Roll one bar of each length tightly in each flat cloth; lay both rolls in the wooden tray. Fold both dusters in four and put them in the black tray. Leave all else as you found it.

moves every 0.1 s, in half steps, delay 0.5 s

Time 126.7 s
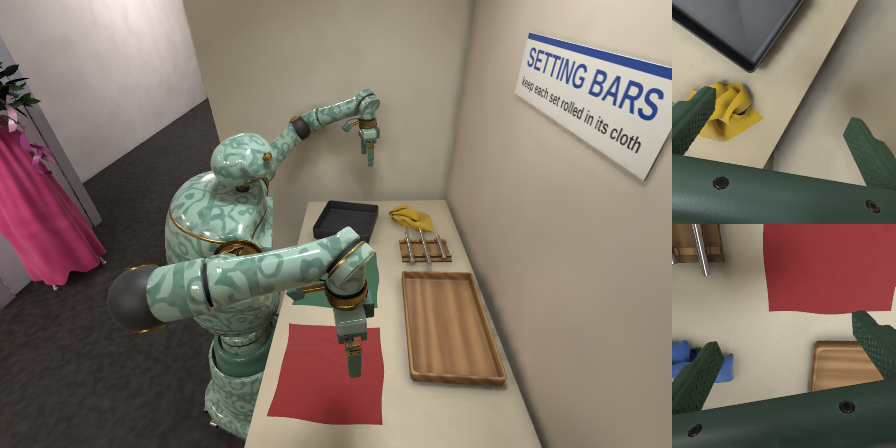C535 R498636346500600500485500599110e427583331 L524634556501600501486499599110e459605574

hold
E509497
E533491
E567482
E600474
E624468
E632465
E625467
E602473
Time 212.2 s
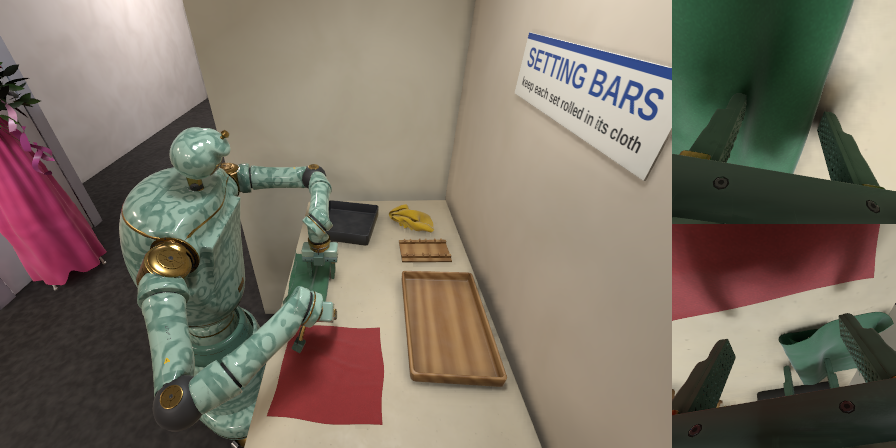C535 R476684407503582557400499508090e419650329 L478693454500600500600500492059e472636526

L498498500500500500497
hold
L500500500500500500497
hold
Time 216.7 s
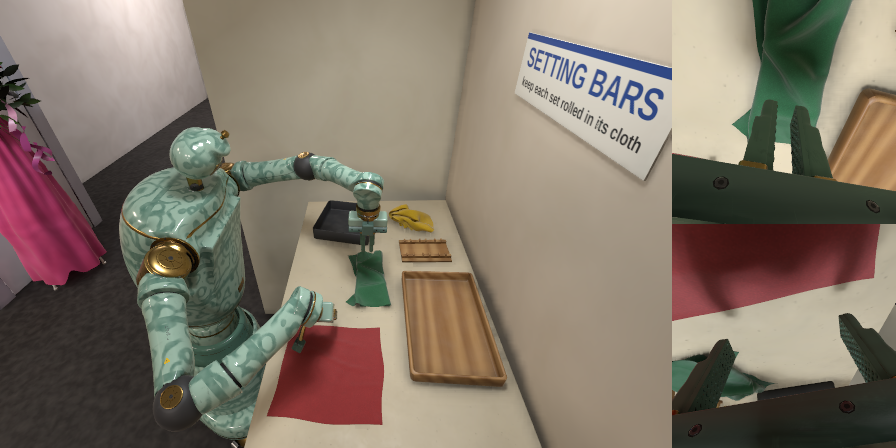C535 R476684407503582557400499508090e419650329 L516663451499600500600501492013e470615506

R526502500504500500500 L495502516
R552504501506500499503 L491504529500500500510
R566506502508500499500 L493506537
R568506502508500499503 L490506539500500500515
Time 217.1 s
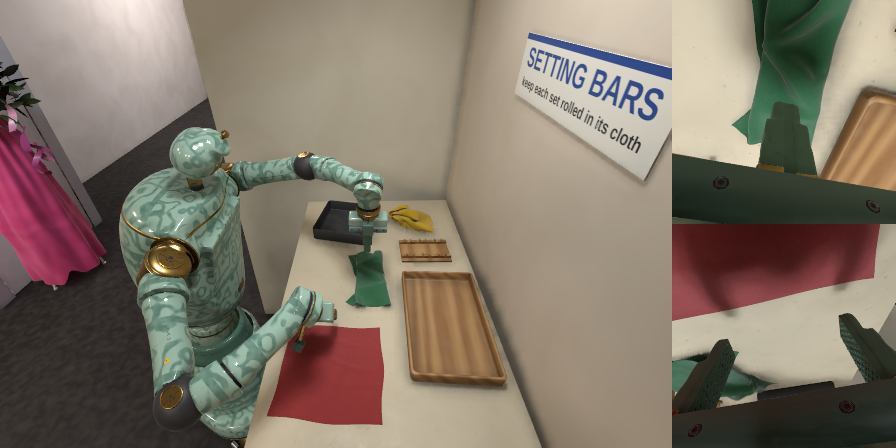C535 R476684407503582557400499508090e419650329 L516663451499600500600501492000e470615506

R568506500508500499500 L488506539
R568504502506502499504 L489506537500500500505
R568504502506502499500 L489506537
R568504500508500497503 L488506539500498500505
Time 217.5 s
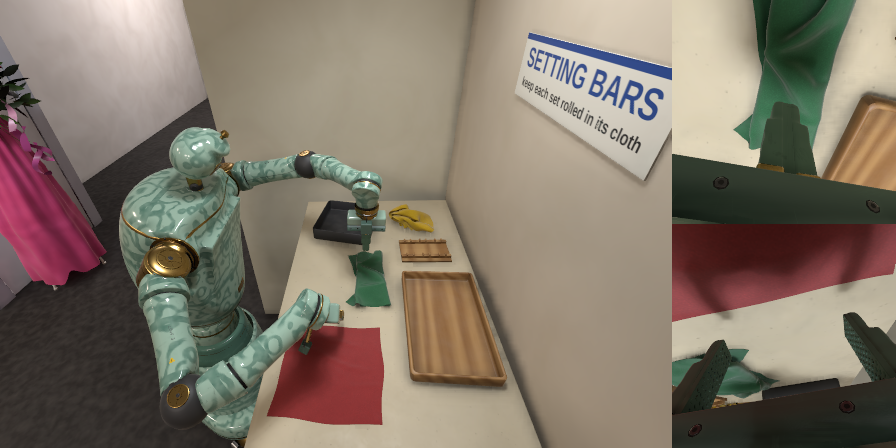C535 R483685407503580559400498508097e424653333 L515664455499600501600501492000e471616513

R568506500508500497500 L491506537
R568506500508502499503 L491506537500500500505
R568506500506502499500 L490506539
R564504502506502499500 L489506537
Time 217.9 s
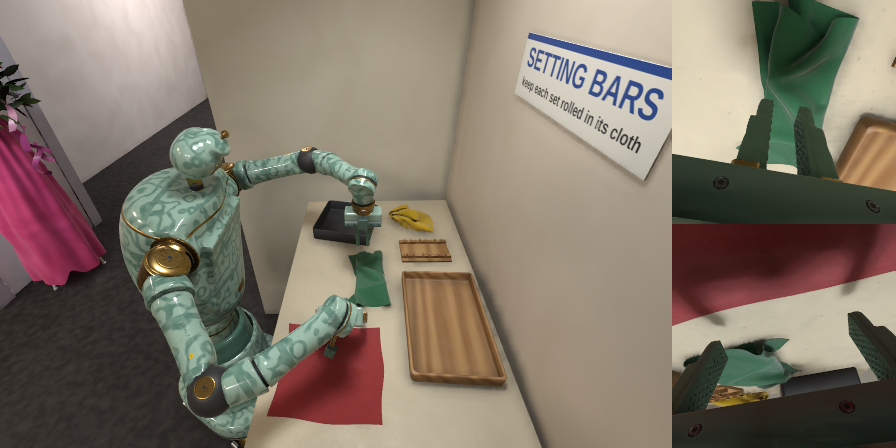C535 R498686407503577564400498508104e433656340 L513665463500600500600500491020e471616523

R540502502 L492502521500500500500
L495500508
hold
R498498500500500498500
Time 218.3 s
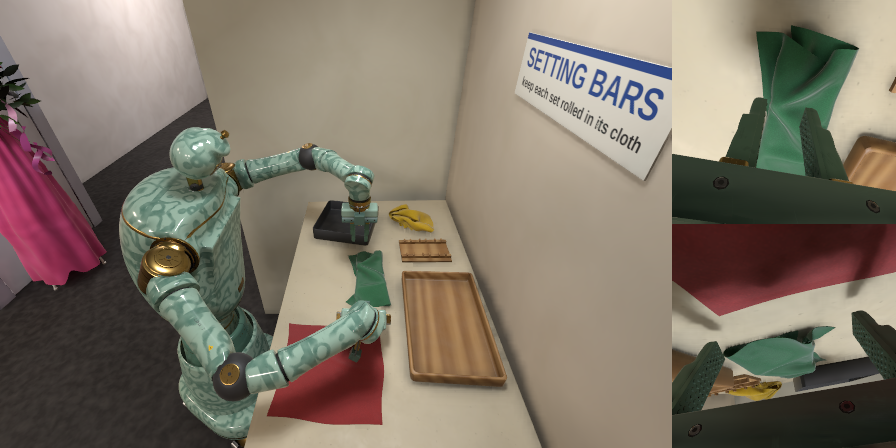C535 R511688407503573568400498507110e440657347 L511667470500600500600500492030e471617530

hold
R500500500
hold
R498496502498500500494 L498500500
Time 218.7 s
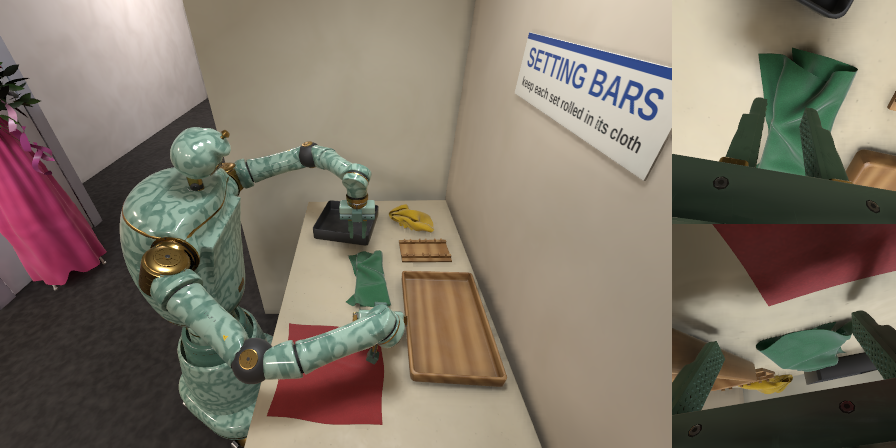C535 R519689408503571570400497507110e447657354 L510668475500600500600500492030e470618535

R489488505486500501500 L496508502
R479478508472500501494 L492518501500500500497
R473470512466500503500 L488522501
R471472513464500503494 L488522501
R473476514464500503500 L490522503
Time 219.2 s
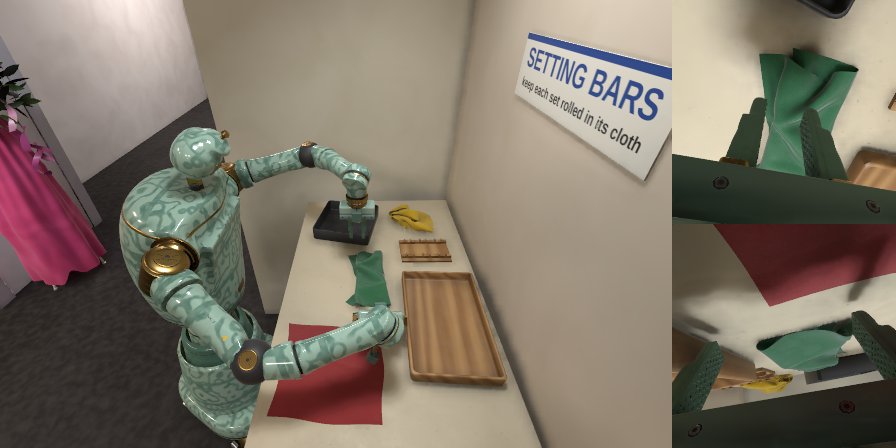C535 R520689408504571570400498507110e446657354 L509668475500600500600500492030e470618535

R472480516465500505494 L490522503500500500496
R467486529465498505500 L488522503
R462494541464498503494 L488522501
R459500551464500503500 L490522501
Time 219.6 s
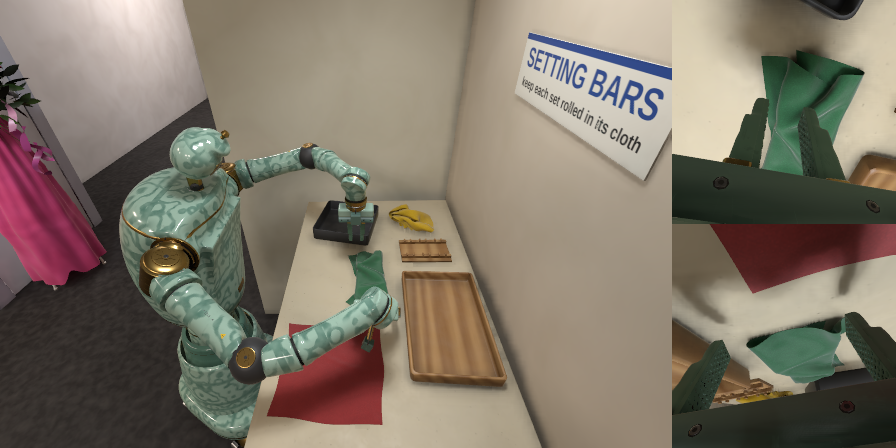C535 R516685409504582558400499508099e447652352 L508671475500600500600500492027e470620536

R459504557464500503494 L490522501500500500497
R459506559463498505500 L490522503
R461506555468498503494 L490520503
R475504534480500502500 L492512501
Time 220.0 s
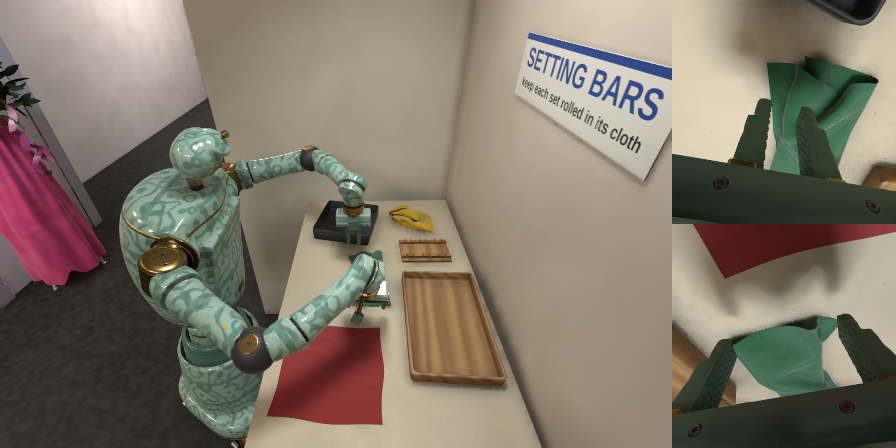C535 R509681414502595532400499508081e452643354 L506676475500600500600500492023e470623538

R489500513494500501494 L496504500
hold
R500500498500500500494
R500500500
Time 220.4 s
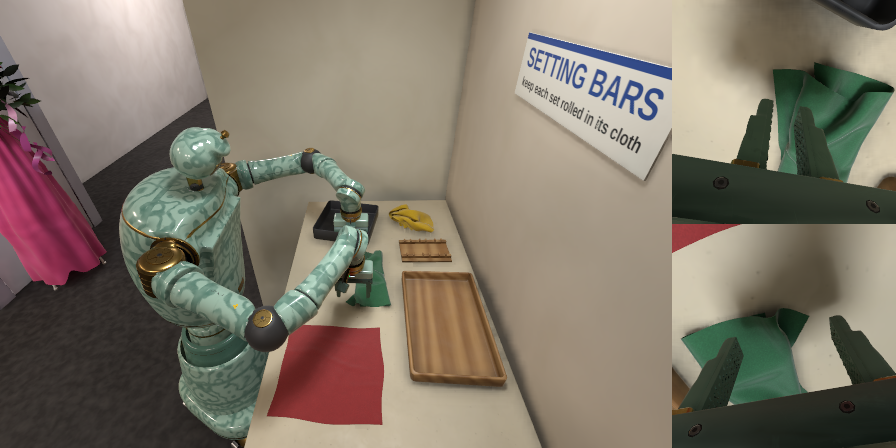C535 R501682424501600509400500508075e457638362 L504681475500600500600500492020e470626539

R498498500500500500494
R498498500
R498498500500500500494
hold
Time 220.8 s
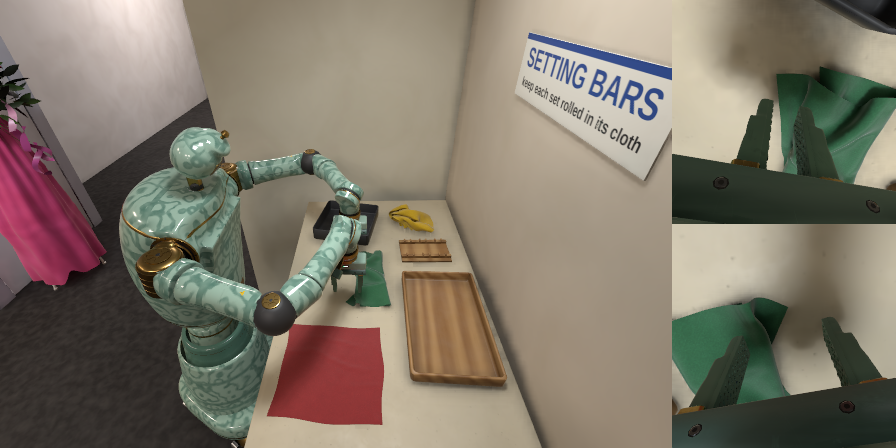C535 R498683428500600500400500508063e460635367 L503683475500600500600500492020e470627539

R500500500500500500494
hold
R498500500500500500494
hold
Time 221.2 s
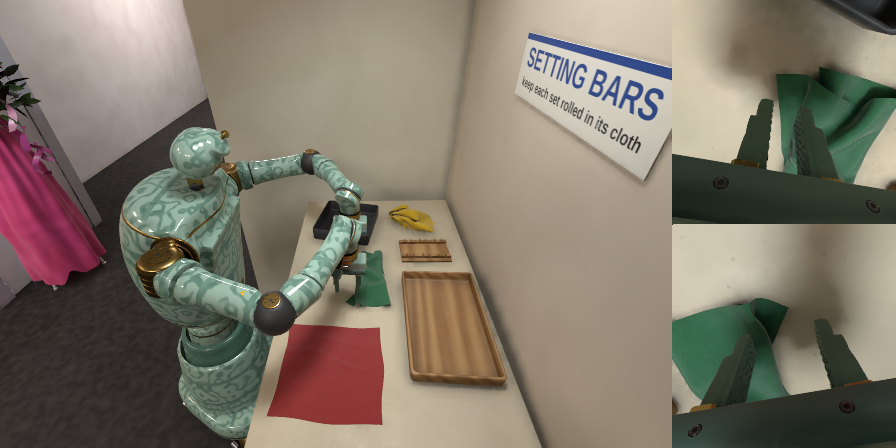C535 R498683428500600500400500508051e460635367 L503683475500600500600500492020e470627540

R498498500500500500494
hold
R500498500500500500494
hold
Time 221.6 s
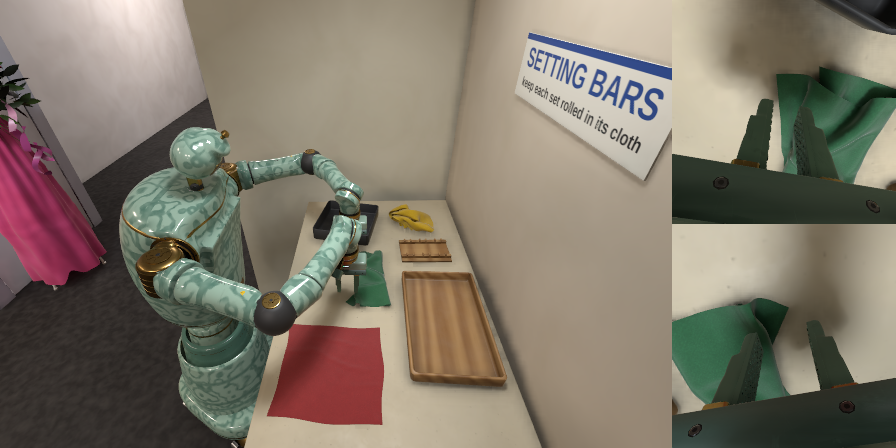C535 R498683428500600499400500508039e460635367 L503683475500600500600500492020e470627539

R500502500500500500496 L500504500500500500497
R502512496 L500512504
R505520492 L501520506
R505522490 L503522506
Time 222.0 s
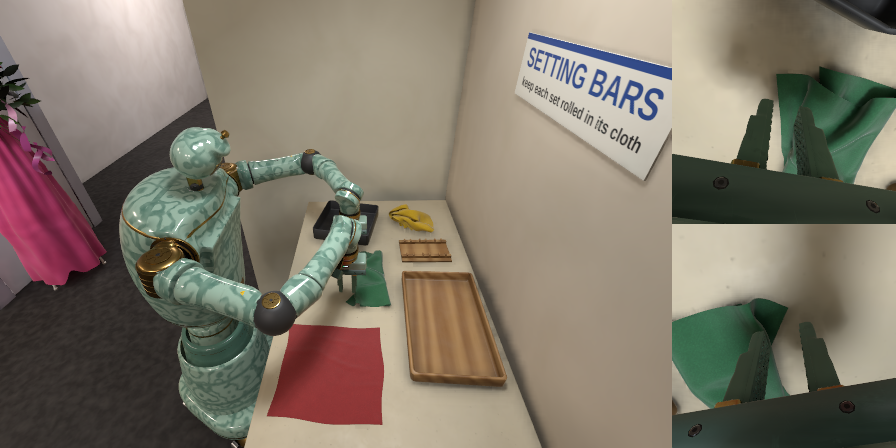C535 R498683428500600499400500508021e460635367 L503683475500600500600500492020e470627539

R505520492 L504520504
R503520494 L502518504
R502516496500500500497 L502516504500500500497
R500514498 L500514502500500500497
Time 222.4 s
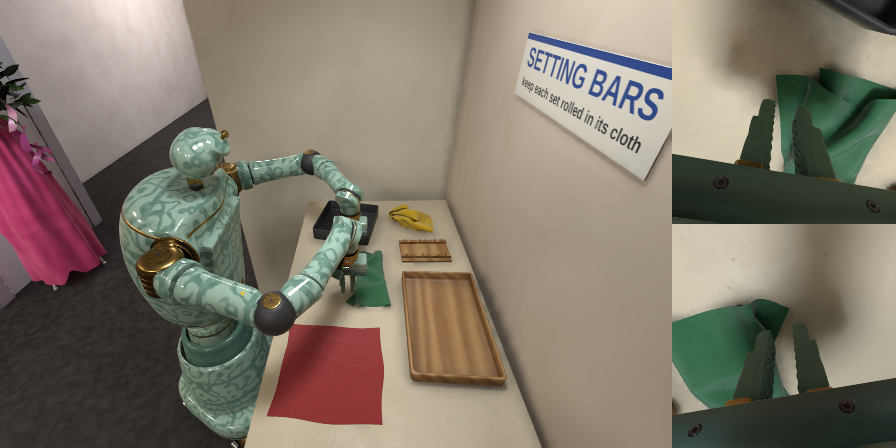C535 R499684428500600499400500508017e460636367 L503684476500600500600500492017e470628540

R498512500 L498512500
R498512502 L498510500
R500508500 L498508500
R500504500 L500504500
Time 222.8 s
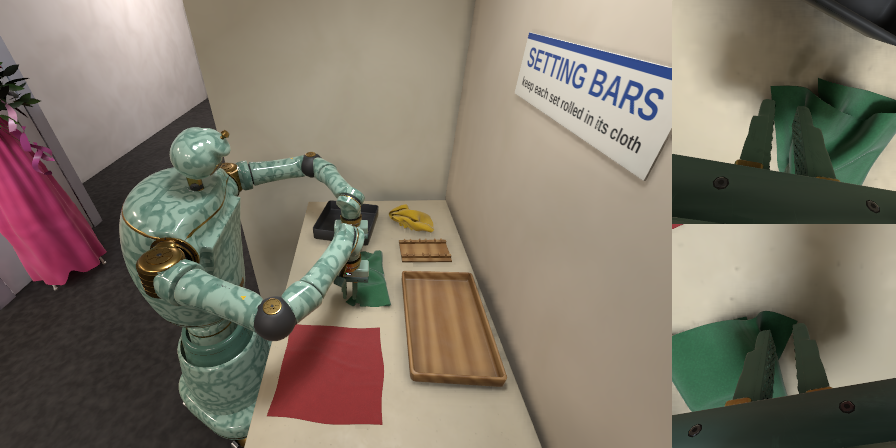C535 R500689426500600500400500508017e459639366 L504688477500600500600500492017e470630540

hold
hold
hold
L498500500
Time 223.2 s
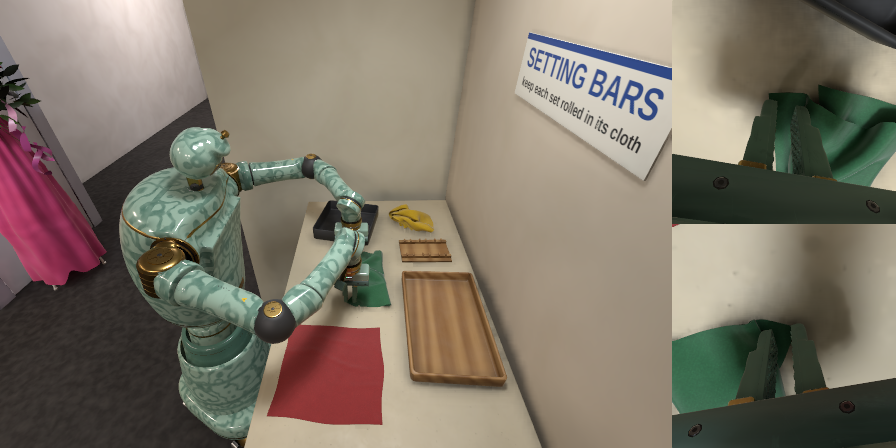C535 R500692426499600499400499508014e459641367 L504691477500600500600500492014e470632540

R498502500 L498502500
R498504500 L498504502
R498504500 L500504502
R498504500 L500504500
R500506500 L498504500
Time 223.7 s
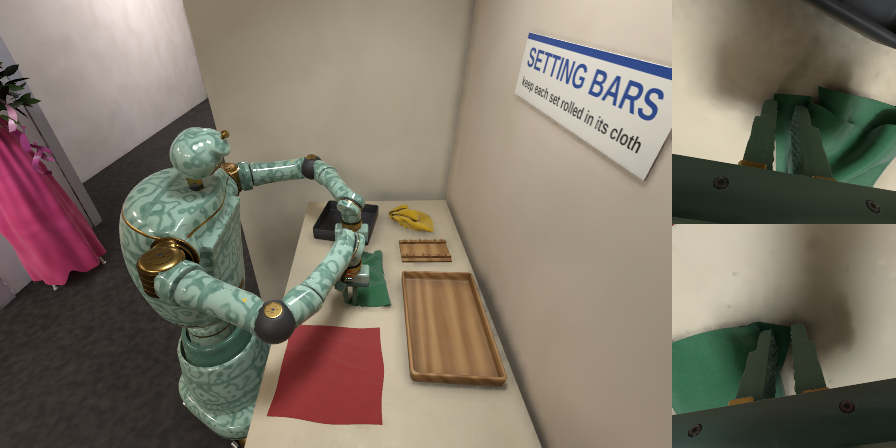C535 R500692426499600499400500508014e459641367 L504692477500600500600500492014e470632540

R500506500500500500496 L498506500500500500496
hold
hold
L498504500
